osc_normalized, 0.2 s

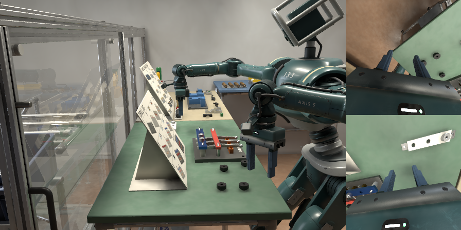R 509 -375 113, 0 0 -100, 0 -100 0, 46. L 297 402 133, 0 0 -100, 62 -79 0, 56. Base. Camera 505 1224 493, 3 -97 -24, -100 -2 -4

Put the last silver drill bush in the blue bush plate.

[0.086, -0.272, -0.023, -0.002, 0.007, 0.001, 0.16, 0.000, 0.000, 0.000, 0.000, 0.000, 0.000, -0.02, 0.000, 0.000, 0.000]
